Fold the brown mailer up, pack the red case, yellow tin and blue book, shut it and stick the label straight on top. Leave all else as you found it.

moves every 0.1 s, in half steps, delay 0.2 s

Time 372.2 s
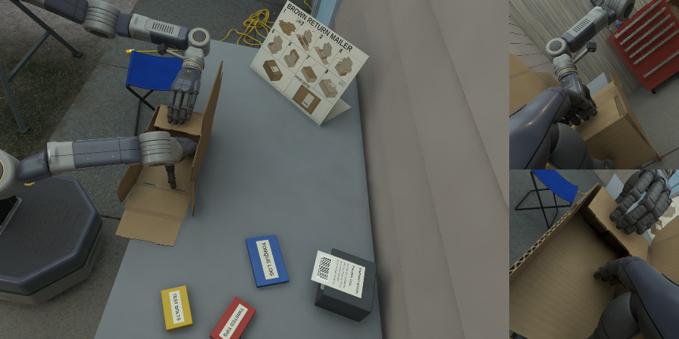C550 R480706407515599500516498599096t515488622i520601625m505607625r488607622l472604603e401654352 L473694445493587450513550586066t515493624i521413625m504411626r487413622l472411609e410665508

Ri502490502 Li501501500
hold
Lm500502500
Ri503490502 Li500501501
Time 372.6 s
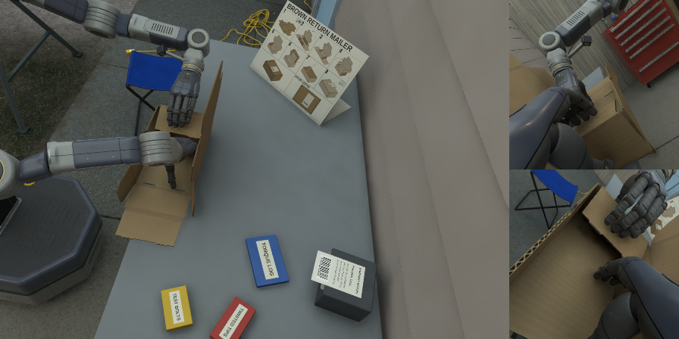C550 R481706407515599500516498599096t515488622i520601625m505607625r488607622l472604603e401654352 L473696445493588453513547587066t515493624i521413625m504412626r487413622l472411609e410665508

Rt502505501
hold
Lm500502499
hold
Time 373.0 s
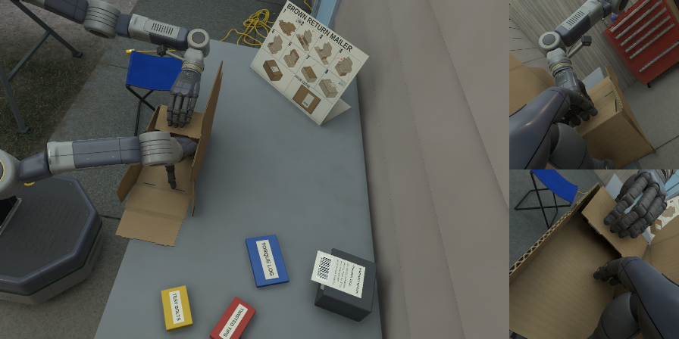C550 R481706407515599500516498599096t515488622i521601625m505607625r488607622l472604603e401654352 L473696445493588453513547587065t515493624i521413626m504412626r487413622l472411609e410665508

hold
Lm500502500
hold
Rt502505501
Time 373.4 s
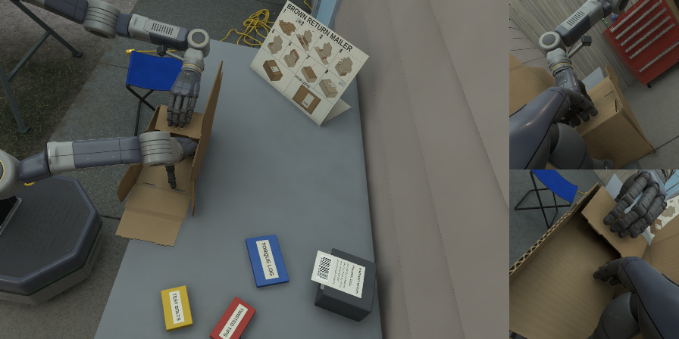C550 R481706407515599500516498599096t515488622i521601625m505607625r488607622l472604603e401654352 L473696445493588453513547587065t515493624i521413626m504413625r487413622l472411609e410665508

Lt500496500i500499499m500501500r500504500l500503500
L500504498506500499500t500495500i500498499m500500501r500505500l500504500
L501506496511500498500i500498500r500505500l500504500
L500508498513500498500t500496500r500505500l500504500
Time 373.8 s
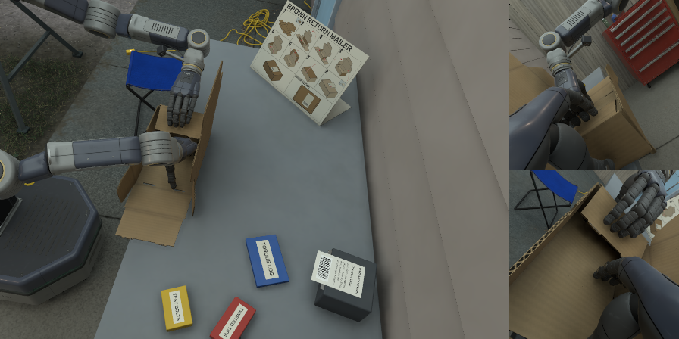C550 R481706407515599500516498599096t515488622i521601625m505607625r488607622l472604603e401654352 L473696445493588454513547587063t515492624i521413625m504413625r487414622l473413609e410665508

L500508500513500498500t500496500r501500500l500505500
L500508502514500499500t500496500r500499500
L500508502514500499500t500496500i500499500l500504500
L500510502514500499500t500496500l500504500
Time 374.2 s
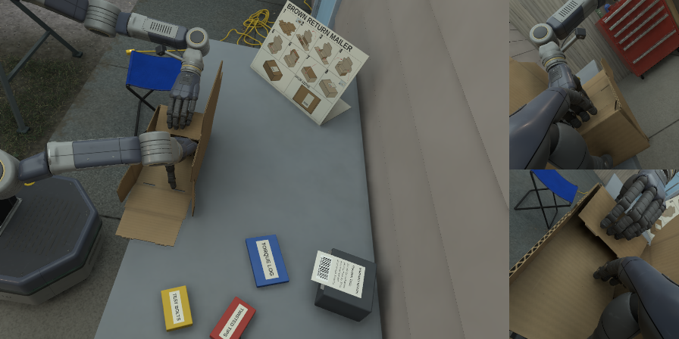C550 R481706407515599500516498599096t515488622i521601625m505607625r488607622l472604603e401654352 L473697445495592461514540591060t515487624i521411626m504413626r487418622l473418609e411664509

Ri502490502 L500510502516500499500l500504500e508488503
L500508502516500499500t500497500l500504500e509484504
L502508502514500499500t500497500l500504500
L502510502514500499500t500497500l500505500
